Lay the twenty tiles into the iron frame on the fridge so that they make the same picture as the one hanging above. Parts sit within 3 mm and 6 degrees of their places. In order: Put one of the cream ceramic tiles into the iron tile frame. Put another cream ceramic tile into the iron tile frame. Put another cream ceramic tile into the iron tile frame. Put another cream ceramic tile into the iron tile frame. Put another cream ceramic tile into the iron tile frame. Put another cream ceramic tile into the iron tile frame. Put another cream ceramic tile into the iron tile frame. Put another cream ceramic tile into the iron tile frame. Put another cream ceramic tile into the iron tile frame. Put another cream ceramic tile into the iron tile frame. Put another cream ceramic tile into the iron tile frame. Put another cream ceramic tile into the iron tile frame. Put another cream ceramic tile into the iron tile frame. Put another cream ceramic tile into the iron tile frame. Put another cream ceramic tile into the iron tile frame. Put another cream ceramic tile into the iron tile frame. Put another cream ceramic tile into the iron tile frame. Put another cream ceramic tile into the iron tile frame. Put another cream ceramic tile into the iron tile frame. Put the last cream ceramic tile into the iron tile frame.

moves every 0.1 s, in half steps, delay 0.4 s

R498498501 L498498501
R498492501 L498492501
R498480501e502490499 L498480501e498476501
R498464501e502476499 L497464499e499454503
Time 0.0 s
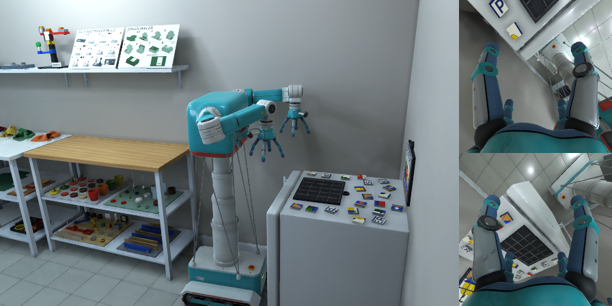C518 R536632638501600500527500596126t500427623i572500623m500572623r428500623e477591598 L580630720499600501473500404126t500573623i573500623m500427623r427500623e584590791

R498452501e502464499 L497450499e498440504
R497444499e503460501 L498444501e497440502
R497446499e503464501 L501446502e498446501
R498452501e503464501 L498452501e498452501
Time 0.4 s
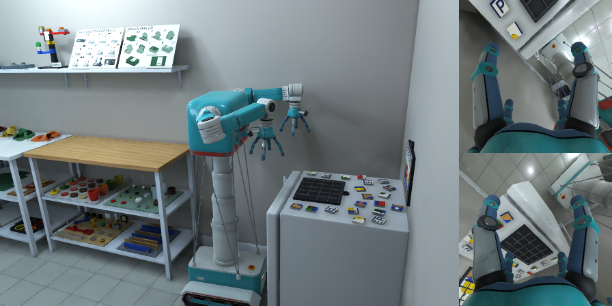C518 R536629638501600500527500596126t500427623i572500623m500572623r428500623e477590598 L581627720499600501473500404126t500573623i573500623m500427623r427500623e584588791

R498458501e500464500 L497458499e498456501
R498464501e500470500 L497464499e499462503
R498462501e502470499 L498462501e498460501
R500464500e502470499 L498464501e498462501
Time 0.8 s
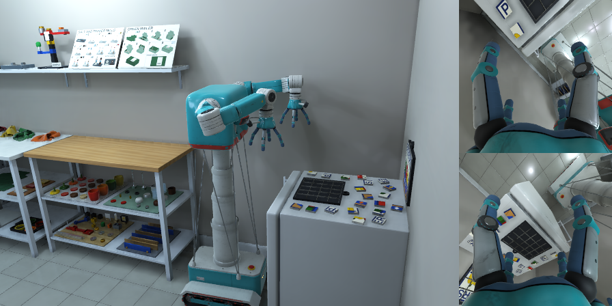C518 R536618638501600500527500596126t500427623i572500623m500572623r428500623e478582598 L581616720499600501473500404126t500573623i573500623m500427623r427500623e583575791

R498468501e500474500 L498468501e500466500
R498478501e499476498 L498478501e501470502
Re500486500
hold
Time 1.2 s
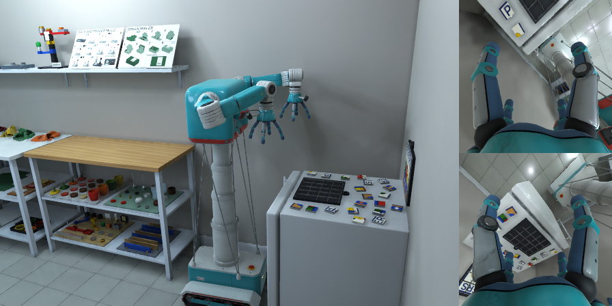C518 R536610638501600500527500596126t500427623i572500623m500572623r428500623e478575598 L581608720499600500473500404126t500573623i573500623m500427623r427500623e583566791

hold
hold
hold
B500500499
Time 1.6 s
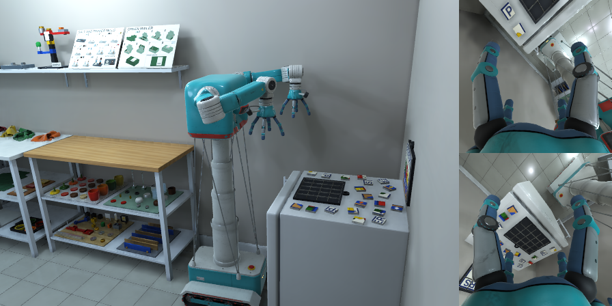C518 R536607638500600500528500596126t500427623i572500623m500572623r428500623e478570598 L580605720499600501473500404126t500573623i573500623m500427623r427500623e583560792

B500500494
B500500487
L497496499 B500500478
R493496500 B499499471
B499498465
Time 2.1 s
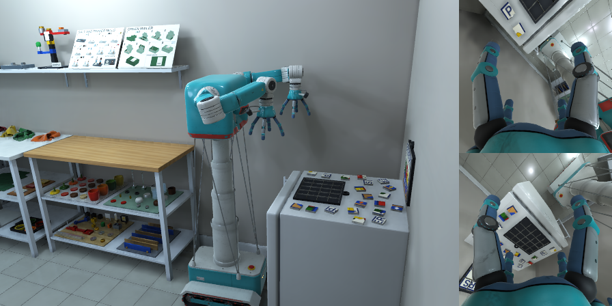C518 R536607638500600500527500596126t500427623i572500623m500572623r428500623e478570598 L580605720499600501473500404126t500573623i573500623m500427623r427500623e583560791

B499497459
B499496453
L500498497 B499495447
R499498499 B499493441
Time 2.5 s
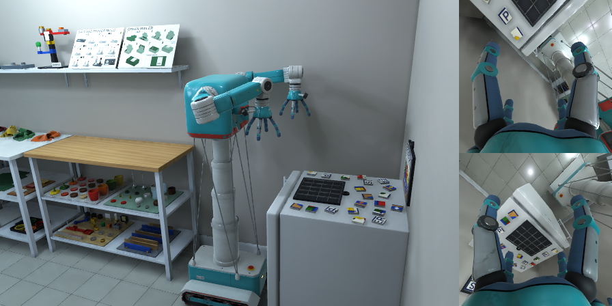C518 R530607635500600500533500595126t500427623i572500623m500572623r428500623e470570599 L579605715499600501468500405126t500573623i573500623m500427623r427500623e586560786

B499491437
B499489433
B499487428
R498498499 B499485424
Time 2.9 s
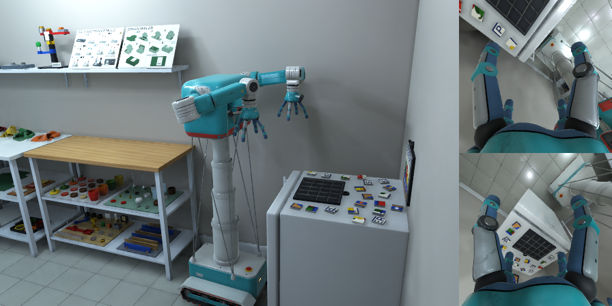C518 R515607631500600500545500589126t500427623i572500623m500572623r428500623e451570603 L574605704499600501456500410126t500573623i573500623m500427623r427500623e590560773

L498498499 B499483421
B500480417
B501478413
R497498501 B503476414
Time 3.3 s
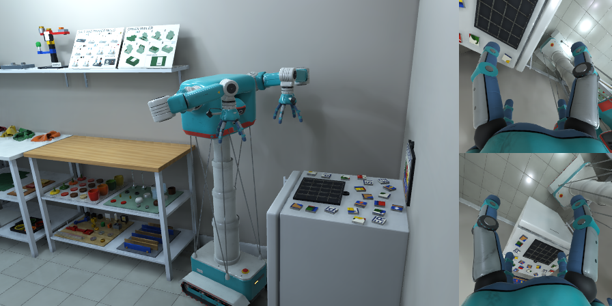C518 R493607628500600500561500579126t500427623i572500623m500572623r428500623e424570613 L565605688500600501439500421126t500573623i573500623m500427623r427500623e594560753

B503473419
B503470425
B503468431
B503465429
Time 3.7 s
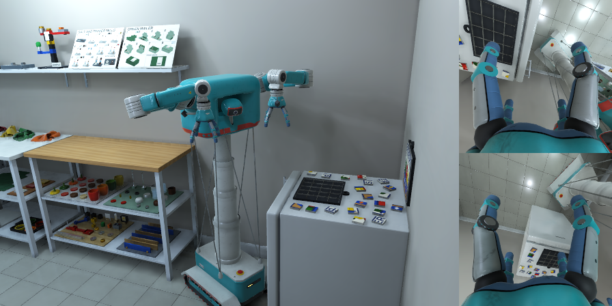C518 R464607631500600499579500562126t500427623i572500623m500572623r428500623e394570633 L549605671500600501422500438126t500573623i573500623m500427623r427500623e593560727

R498498498 B502463430
B502460439
B501458444
B501455446
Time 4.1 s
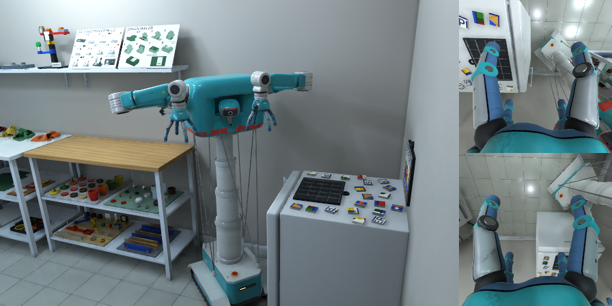C518 R437607640500600499592500539126t500427623i572500623m500572623r428500623e369570660 L529605657500600501408500460126t500573623i573500623m500427623r427500623e586560699

B501453451
B500451456
B500449464
B499447465
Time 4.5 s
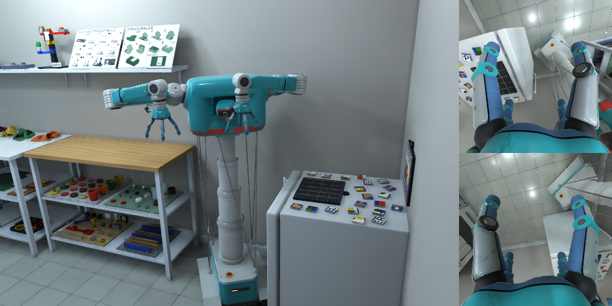C518 R415607653500600499599500516126t500427623i572500623m500572623r428500623e354570689 L508605647500600501401500483126t500573623i573500623m500427623r427500623e574560675

B499445471
R499498498 B498443480
R501498497 B498442485
B497441489
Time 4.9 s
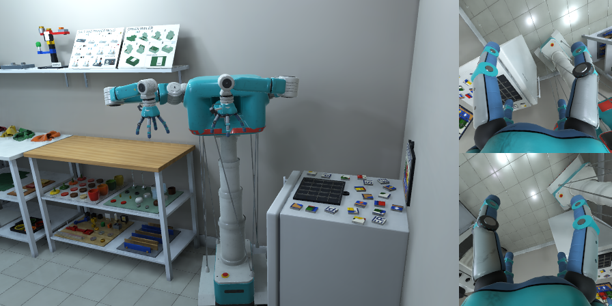C518 R400607665500600499600500498126t500427623i572500623m500572623r428500623e347570712 L491605643500600501400500502126t500573623i573500623m500427623r427500623e561560658

B497440493
B497439497
hold
hold
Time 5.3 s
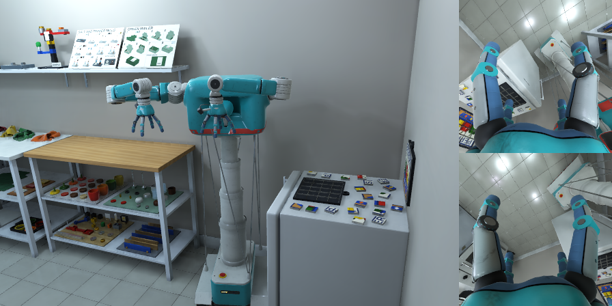C518 R393607673500600500599500487126t500427623i572500623m500572623r428500623e345570725 L481605641501600501401500512126t500573623i573500623m500427623r427500623e552560649

hold
hold
hold
hold
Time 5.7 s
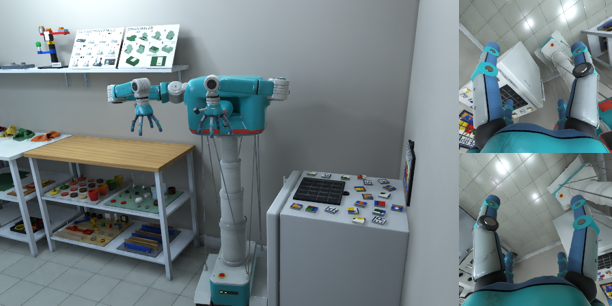C518 R391607675500600499599500484126t500427623i572500623m500572623r428500623e345570728 L479605641501600501401500515126t500573623i573500623m500427623r427500623e550560647

L501498502
hold
hold
hold
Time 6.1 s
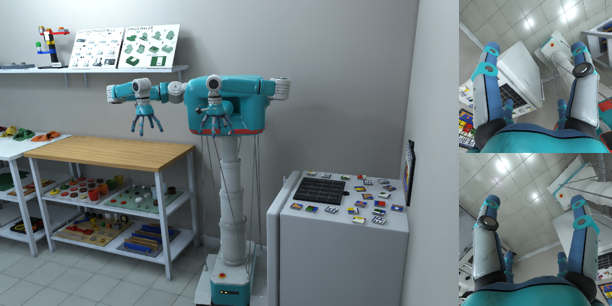C518 R393607674500600499599500486126t500427623i572500623m500572623r428500623e345570726 L480605641500600501401500513126t500573623i573500623m500427623r427500623e551560648

B502500500
B510500501
B522500496
B533499493
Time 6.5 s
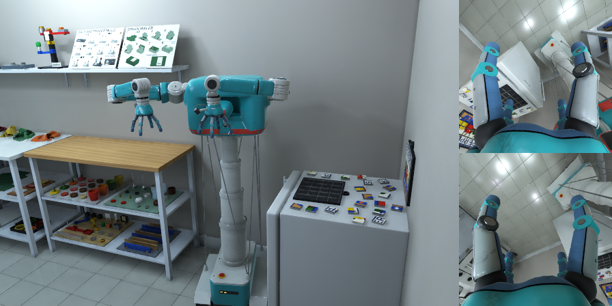C518 R392607675500600499599500485126t500427623i572500623m500572623r428500623e345570728 L479605641500600501401500515126t500573623i573500623m500427623r427500623e550560647

B545500518
B552501522
B556501521
B556502518
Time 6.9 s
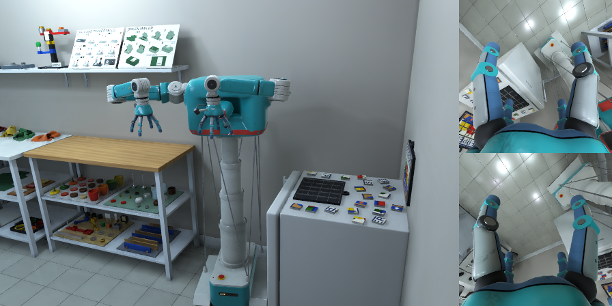C518 R390606671499600499598501482126t500427623i572500623m500572623r428500623e344570725 L477605636500600501401500517126t500573623i573500623m500427623r427500623e547560640

B551503515
B542503511
B530504505
B515504502
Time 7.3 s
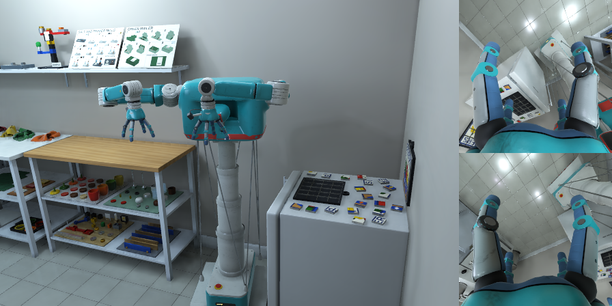C518 R387607647500600500599500484126t500427623i572500623m500572623r428500623e340570701 L475605613500600501401500515126t500573623i573500623m500427623r427500623e545560619

hold
hold
hold
hold
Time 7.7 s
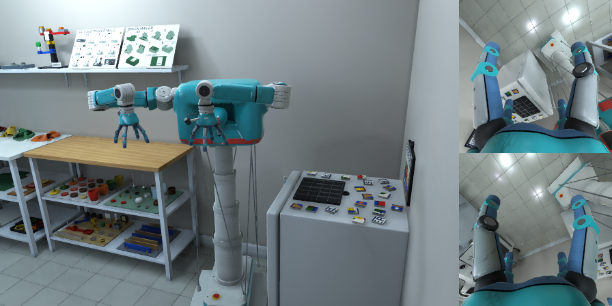C518 R386607626500600500599500488126t500427623i572500623m500572623r428500623e338570678 L475605595500600501401500512126t500573623i573500623m500427623r427500623e545560603

hold
hold
hold
hold
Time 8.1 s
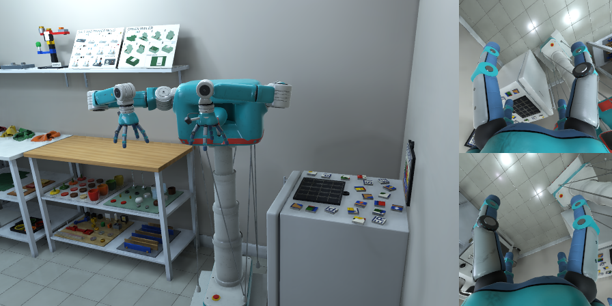C518 R386606626500600499599500488126t500427623i572500623m500572623r428500623e338570677 L475604595500600501401500512126t500573623i573500623m500427623r427500623e545560602

hold
B500500500
E511500
E534500
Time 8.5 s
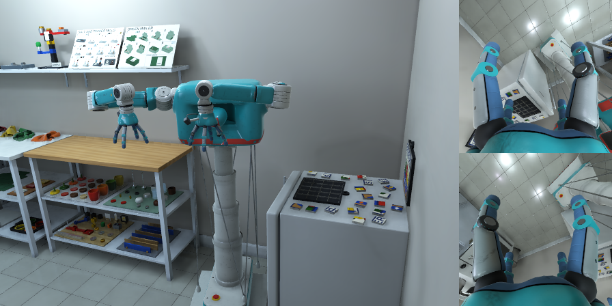C518 R386607627500600499599500487126t500427623i572500623m500572623r428500623e338570678 L474605595500600501401500512126t500573623i573500623m500427623r427500623e545560602

E566501
E598501
E625502
E644502
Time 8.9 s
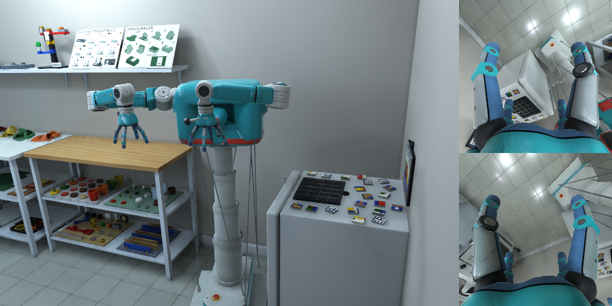C518 R386607626500600500599500487126t500427623i572500623m500572623r428500623e338570678 L474605595500600501401500512126t500573623i573500623m500427623r427500623e545560602

E654502
E653501
E642501
E622501
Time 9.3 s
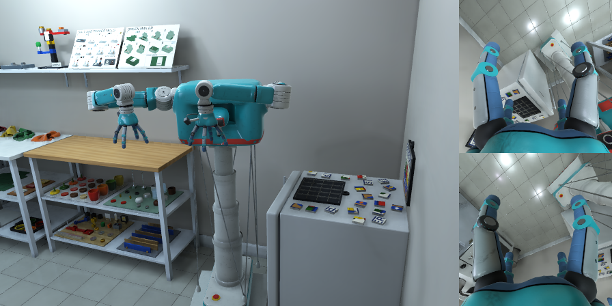C518 R386607626500600500599500487126t500427623i572500623m500572623r428500623e338570678 L474605594500600501401500512126t500573623i573500623m500427623r427500623e545560602

E593501
E558501
hold
hold
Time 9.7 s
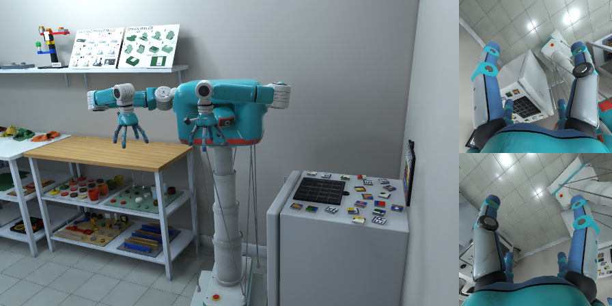C518 R386607626500600499599500487126t500427623i572500623m500572623r428500623e338570678 L474605594500600501401500512126t500573623i573500623m500427623r427500623e545560602

hold
hold
hold
hold
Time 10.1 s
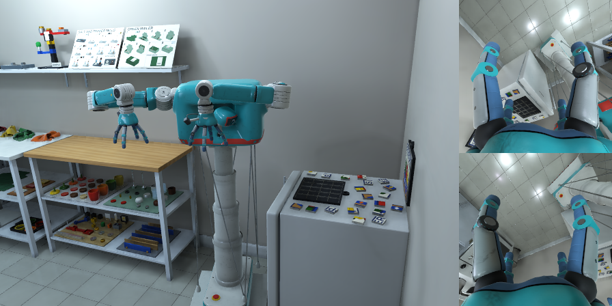C518 R386607626500600499599500487126t500427623i572500623m500572623r428500623e338570678 L474605595500600501401500512126t500573623i573500623m500427623r427500623e545560602

L515508506498496501500t500497500i497500500m500503500r503500500
L531522511498490501500t500489500i489500500m500511500r511500500
L556542517500482500500t500488500i488500500m500512500r512500500
L574556521500474500500t500490500i489500500m500511500r511500500
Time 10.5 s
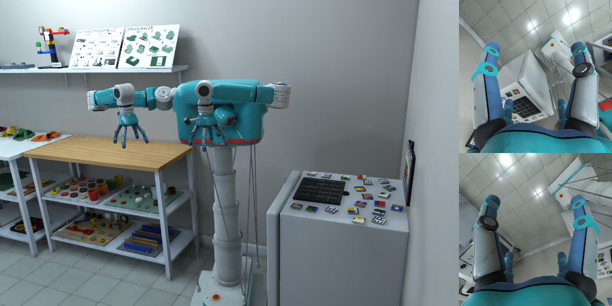C518 R386607626500600499599500487126t500427623i572500623m500572623r428500623e338570678 L474605595500600501401500512126t500573623i573500623m500427623r427500623e545560602

L583564522500472500500t500493500i489500500m500511500r511500500
L583564522500472500500t500495500i489500500m500511500r511500500
L582564525500472500500t500495500i489500500m500511500r511500500
L582564525500472500500t500494500i489500500m500511500r511500500
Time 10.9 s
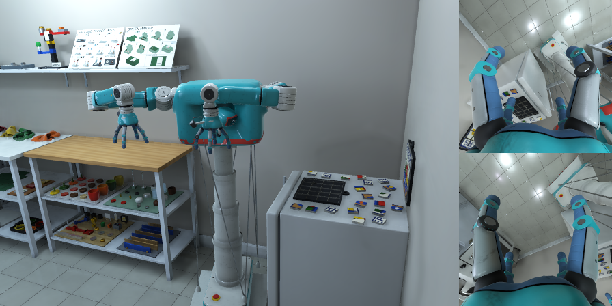C518 R386607626500600499599500487126t500427623i572500623m500572623r428500623e338570678 L480610596500600500400500505113t500563623i563500624m500437624r437500624e552563602

L581564523500472500500t500493500i489500500m500511500r511500500
L583564522500472500500t500492500i488500500m500512500r512500500
L581562523500472500500t500491500i495500500m500505500r505500500
L581564523500472500500t500491500i495500500m500505500r505500500
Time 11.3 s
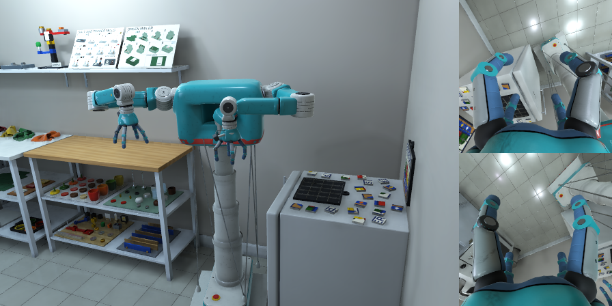C518 R386607626500600499599500487126t500427623i572500623m500572623r428500623e338570678 L498624601500600500401500484092t500555624i551500623m500449623r449500623e570571604

L583564522500472500500t500490500i496500500m500504500r504500500
L583562522500472500500t500497499i491500498m500509498r509500498
L584564523502472499500t500487496i478500493m500522493r522500493
L581564523500472500500t500496499i496500499m500504499r504500499
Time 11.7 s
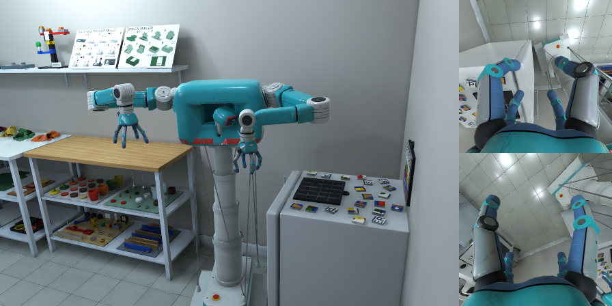C518 R386607626500600499599500487126t500427623i572500623m500572623r428500623e338570678 L516638606500600500407500464071t500546624i539500624m500461624r461500624e588578610

L581564523500472500500t500499501i506500502m500494502r494500502
L581564523500472500500i511500503m500489503r489500503
L583564522500472500500
L583564522500472500500e539496553
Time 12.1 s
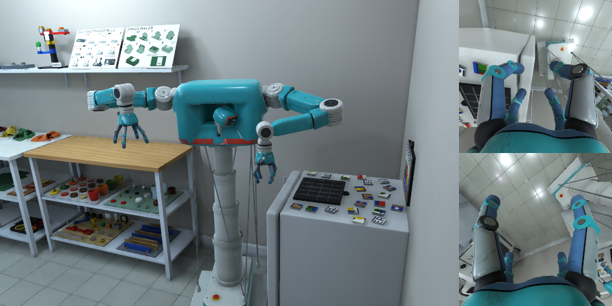C518 R386607626500600499599500487126t500427623i572500623m500572623r428500623e338570678 L534653611500600500417500445051t500536622i529500622m500471622r471500622e603583622

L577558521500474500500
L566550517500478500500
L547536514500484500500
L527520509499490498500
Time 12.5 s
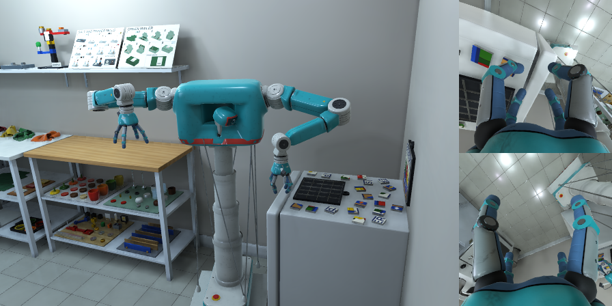C518 R386607626500600499599500487126t500427623i572500623m500572623r428500623e338570678 L551667616500600500430500428055t500535623i533500623m500467623r467500623e615585635

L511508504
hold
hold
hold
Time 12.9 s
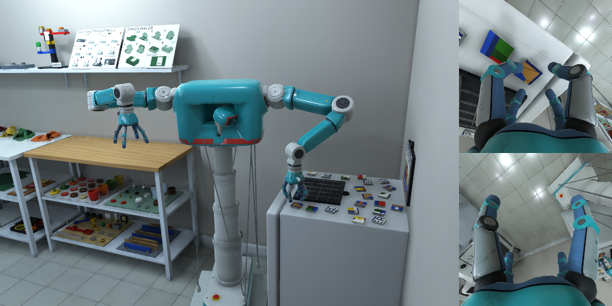C518 R386607626500600499599500487126t500427623i572500623m500572623r428500623e338570678 L565678620500600500443500418056t500535623i534500623m500466623r466500623e621584644

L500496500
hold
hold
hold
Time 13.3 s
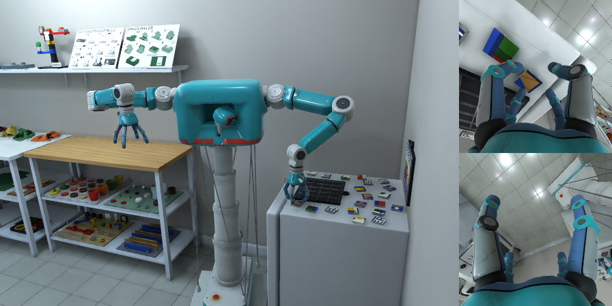C518 R386607626500600499599500487126t500427623i572500623m500572623r428500623e338570678 L567680620500600500445500417056t500535623i534500623m500466623r466500623e621585645

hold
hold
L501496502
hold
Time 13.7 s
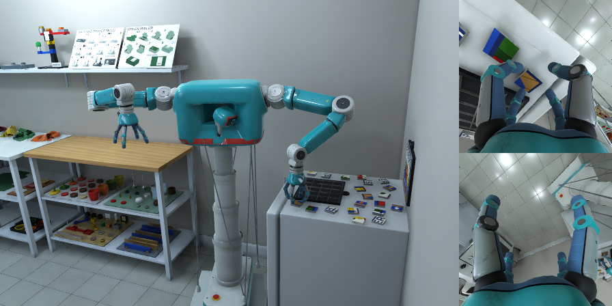C518 R386607626500600499599500487126t500427623i572500623m500572623r428500623e338570678 L567680620500600500444500417056t500535623i534500623m500466623r466500623e621585645

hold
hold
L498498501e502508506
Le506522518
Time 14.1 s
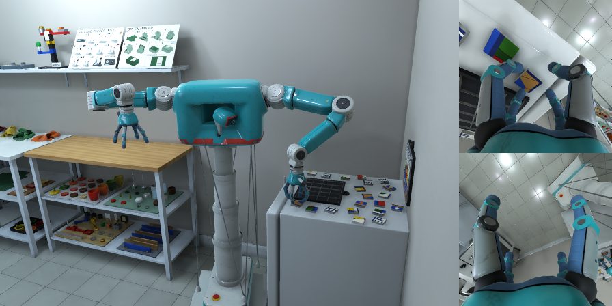C518 R386607626500600499599500487126t500427623i572500623m500572623r428500623e338570678 L567680620500600500444500417056t500535623i534500623m500466623r466500623e621585645

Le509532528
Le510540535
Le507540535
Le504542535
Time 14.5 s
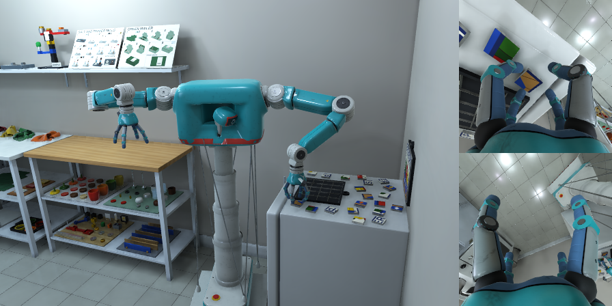C518 R386607626500600499599500487126t500427623i572500623m500572623r428500623e338570678 L567679620500600500444500417056t500535623i534500623m500466623r466500623e621585645

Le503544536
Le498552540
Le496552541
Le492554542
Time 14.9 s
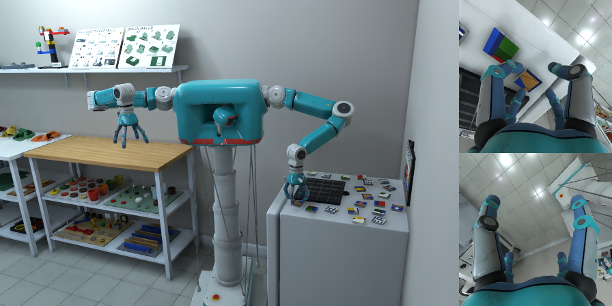C518 R386607626500600499599500487126t500427623i572500623m500572623r428500623e338570678 L567679620500600500444500417056t500535623i534500623m500466623r466500623e623593652

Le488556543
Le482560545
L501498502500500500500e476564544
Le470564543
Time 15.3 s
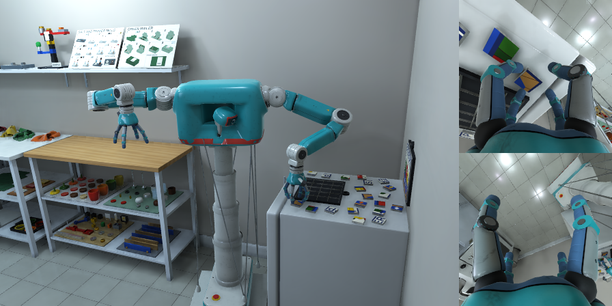C518 R386607626500600499599500487126t500427623i572500623m500572623r428500623e338570678 L567679620500600500445500417056t500535623i534500623m500466623r466500623e623603660

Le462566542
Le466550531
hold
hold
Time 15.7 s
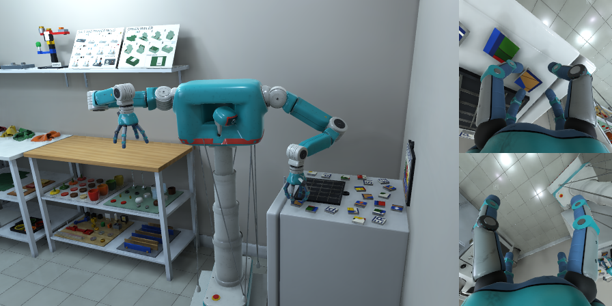C518 R386607626500600499599500487126t500427623i572500623m500572623r428500623e338570678 L567679620500600500445500417056t500535623i534500623m500466623r466500623e619616669

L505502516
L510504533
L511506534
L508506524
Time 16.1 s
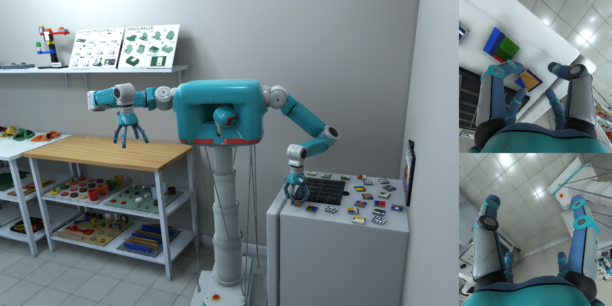C518 R386607626500600499599500487126t500427623i572500623m500572623r428500623e338570678 L567679620500600500445500417056t500535623i534500623m500466623r466500623e613626676

L504502512500502500500
L501498504
hold
hold
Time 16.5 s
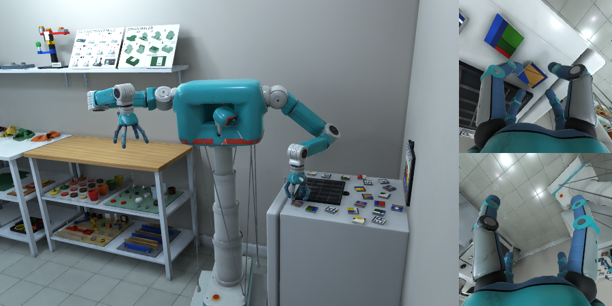C518 R386607626500600499599500487126t500427623i572500623m500572623r428500623e338570678 L568680625500600500445500417056t500535623i534500623m500466623r466500623e615624680

hold
L500504500
L500508500
L501512502
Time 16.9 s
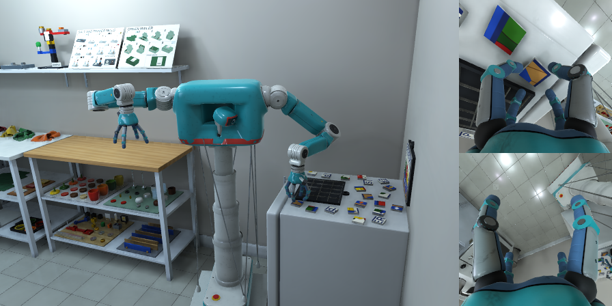C518 R386607626500600499599500487126t500427623i572500623m500572623r428500623e338570678 L569681627500600500444500417056t500535623i534500623m500466623r466500623e615623682

L501512502
L500514500
L500516500
L500516500
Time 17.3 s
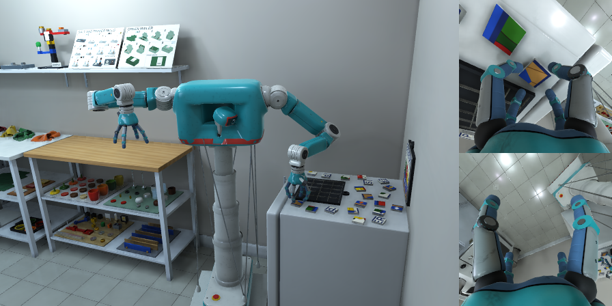C518 R386607626500600499599500487126t500427623i572500623m500572623r428500623e338570678 L569682627500600500444500417056t500535623i534500623m500466623r466500623e615624682

L501514502
L501508502
hold
hold
